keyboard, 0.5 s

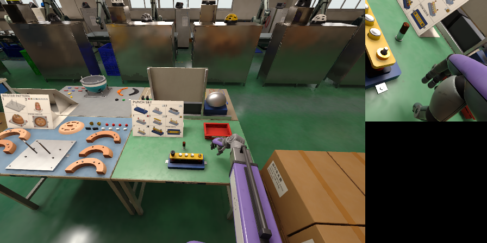R 220 789 605, -1 100 0, -49 -1 87, 40, tips 15 21 122, 21 75 123, 4 75 123, -12 75 120, -27 77 107. Base. Camera 894, 0 66 75, 100 0 0

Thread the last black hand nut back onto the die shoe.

> d106 f31 w8
